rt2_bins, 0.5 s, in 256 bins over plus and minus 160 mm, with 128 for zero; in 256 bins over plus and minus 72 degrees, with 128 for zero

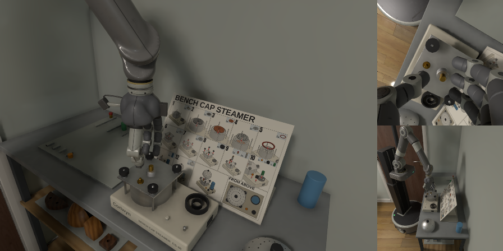R 478 -23 986, 0 0 -100, 63 77 0, 35, tips 0 -30 175, 30 28 178, 0 28 178, -30 28 178. Base. Camera 282 -511 1342, 51 73 -45, 84 -54 7

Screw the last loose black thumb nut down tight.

0 110 135 126 128 128 210 196 128 128 128 128 128 128 128 128 128 128 128 128 128 128 128
